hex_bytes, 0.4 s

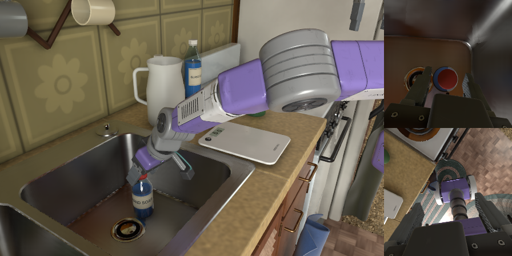R 514 121 926, 0 100 0, 98 0 21, 94. L -129 463 675, -44 82 37, 64 0 76, 58. Camera 1333, 0 44 90, 100 -1 0

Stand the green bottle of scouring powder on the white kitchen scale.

800800800800800800000878802726800800800265
